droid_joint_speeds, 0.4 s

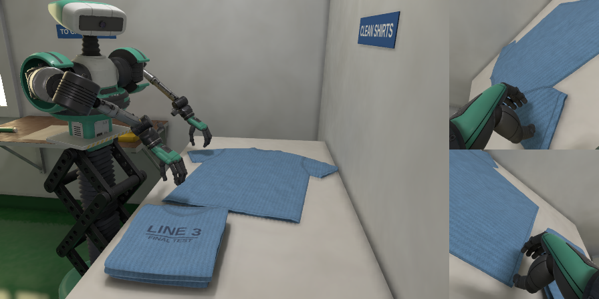R joints 98 31 -124 127 34 -71 111, 372 -37 83, 0 0 -100, 100 8 -1, 47, tips 15 16 124, 21 78 125, 4 78 125, -12 79 122, -27 80 109. L joints 88 129 -125 135 41 -26 32, 244 421 65, 0 -1 -100, -100 -7 0, 46, tips 15 -17 124, 21 -78 125, 4 -78 125, -12 -78 122, -27 -80 109. Torso joints 312. Base. Camera 995 -1013 589, -37 87 -32, 92 39 0

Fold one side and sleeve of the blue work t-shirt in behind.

[-0.17, -0.05, -0.06, -0.12, -0.18, 0.04, 0.04, 0.51, 0.000, 0.000, 0.000, 0.000, 0.000, 0.000, 0.000, 0.000, 0.000, 0.000, 0.000, 0.000, 0.000, 0.000, 0.000, -0.26, 0.21, -0.02, -0.02, 0.02, 0.33, -0.15, 0.52, 0.000, 0.000, 0.000, 0.000, 0.000, 0.000, 0.000, 0.000, 0.000, 0.000, 0.000, 0.000, 0.000, 0.000, 0.000, 0.000, 0.000, 0.000, 0.000]
